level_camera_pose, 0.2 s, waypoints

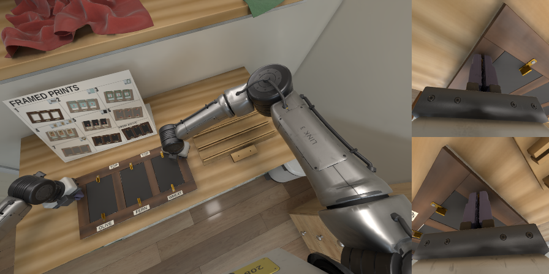R -114 656 212, 0 100 0, 98 0 -21, 3. L -503 660 49, 0 100 0, 70 0 71, 3. Base. Head -20 66. Camera 1521, 0 91 41, 100 0 0
R471664303500600500598500479003 L374665262500600500570500571003 B500500500 E500500

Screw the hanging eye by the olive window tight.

R471664303500600500577500436000 L374665262501600500596500529000
